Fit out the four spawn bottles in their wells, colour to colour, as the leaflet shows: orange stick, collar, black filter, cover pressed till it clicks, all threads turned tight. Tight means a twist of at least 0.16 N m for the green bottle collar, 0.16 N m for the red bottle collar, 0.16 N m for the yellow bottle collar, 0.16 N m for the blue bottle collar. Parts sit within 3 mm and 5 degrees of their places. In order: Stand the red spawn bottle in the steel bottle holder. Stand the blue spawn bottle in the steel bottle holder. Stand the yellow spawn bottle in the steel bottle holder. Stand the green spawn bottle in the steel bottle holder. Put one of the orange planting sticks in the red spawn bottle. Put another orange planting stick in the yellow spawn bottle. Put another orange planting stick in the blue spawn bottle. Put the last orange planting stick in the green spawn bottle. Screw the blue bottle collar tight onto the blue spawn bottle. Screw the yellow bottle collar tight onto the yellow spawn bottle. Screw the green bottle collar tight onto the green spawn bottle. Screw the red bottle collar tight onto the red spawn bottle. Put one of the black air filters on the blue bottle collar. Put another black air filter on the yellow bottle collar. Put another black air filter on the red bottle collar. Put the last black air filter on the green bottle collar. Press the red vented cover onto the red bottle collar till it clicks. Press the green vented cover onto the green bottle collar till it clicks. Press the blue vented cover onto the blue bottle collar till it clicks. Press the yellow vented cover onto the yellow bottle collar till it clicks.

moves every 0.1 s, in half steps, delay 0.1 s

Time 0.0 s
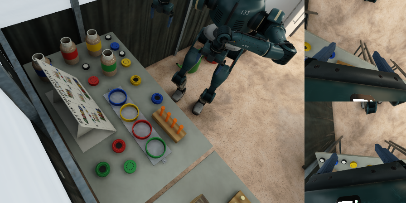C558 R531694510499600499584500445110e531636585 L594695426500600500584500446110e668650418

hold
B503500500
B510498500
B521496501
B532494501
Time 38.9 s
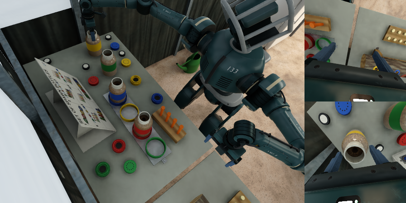C558 R431715491500600500534500406080e506658495 L588692310500600500561500421110e658657293

hold
R500500500500500500460
hold
hold
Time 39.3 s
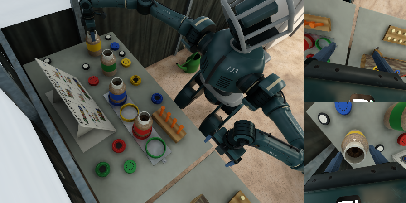C558 R431715490500600500534500406074e506659495 L588692310500600500561500421110e658657293

hold
hold
hold
hold
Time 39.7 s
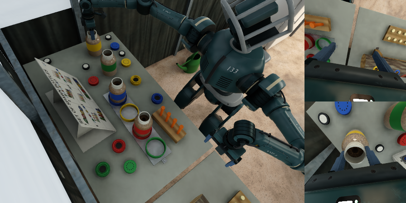C558 R431715491500600500534500406055e506659495 L588692310500600500561500421110e658657293

hold
R500472500
R501444498
R504414491
R508396484499498502500
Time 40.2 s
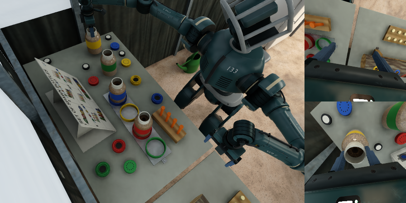C558 R432705490501600500534500406055e506655494 L588692310500600500561500421110e658657293

R515394470499496502500
R523402458500494502500
R528410446500494500500
R535418438500492500500
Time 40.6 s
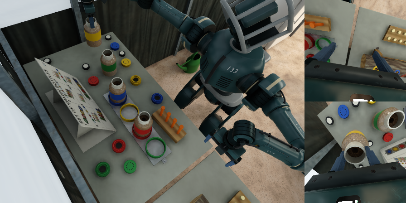C558 R435686483500600500537500407055e508649494 L588692310500600500561500421110e658657293

R539426431500490500500
R540432427500490500500
R543442420500490500500e508470490
R546452415500490500500
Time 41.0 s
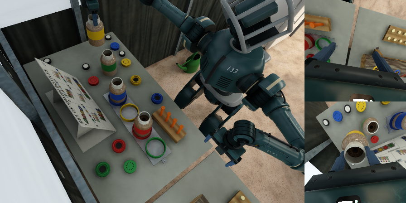C558 R445670465500600500545500411055e509642492 L588692310500600500561500421110e658657293

R550460414500488500500
R551468412500488500500
R550474408498488500500
R550478408500488500500e500480473
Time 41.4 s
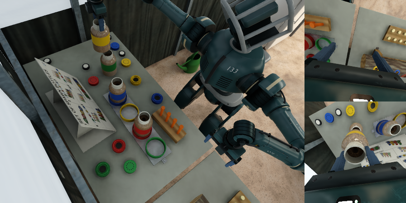C558 R454664448500600500551500414055e509639490 L588692310500600500561500421110e658657293

R551484410500488500500e499476469
R552488407500488500500e498478464
R552494407500488500500e497482460
R552498407500486500500e496484456
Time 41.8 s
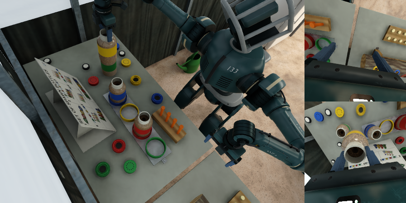C558 R465661428500600500559500419055e509635483 L588692310500600500561500421110e658657293

R552500407500486500500e494486450
R552504407500488498500e498484447
R550508408500488500500e499486445
R551514410500488500500e499490443
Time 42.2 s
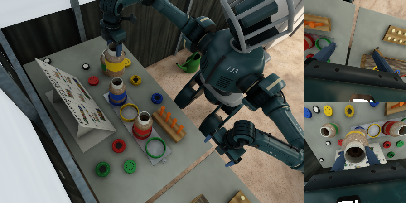C558 R478662405500600500567500426055e507631469 L588692310500600500561500421110e658657293

R551520410500488500500e498496441
R549528412500488500500e500498438
R547540419500488500500e501502442
R543554428500490500500e498510449
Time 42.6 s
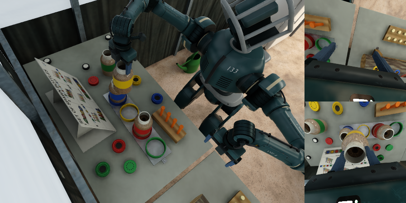C558 R488669386500600500574501433055e507630456 L588692310500600500561500421110e658657293

R532568445498492500500e493520463
R520582464e489528478
R509594486500498498500e484536492
R503596497e484536500
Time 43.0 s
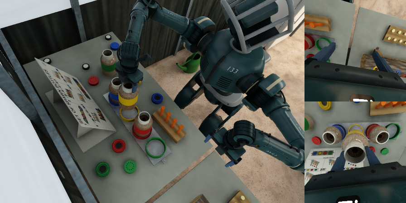C558 R493687377500600500577500436055e505636451 L588692310500600500561500421110e658657293

R500584502e486532501
R500562502e490526500
R500532502e496514499
hold
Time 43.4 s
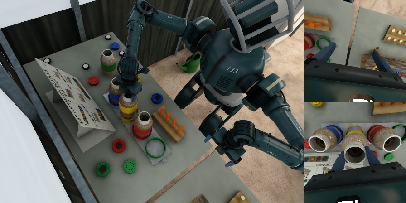C558 R493702377500600500577500436055e502642451 L588693310500600500561500421110e658657293

hold
hold
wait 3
R502496501
hold
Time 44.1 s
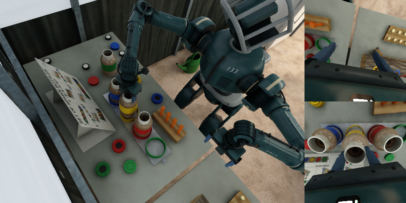C558 R493702377500600500577500436055e502642451 L588692310500600500561500421110e658657293

hold
hold
R505512505
R511528510
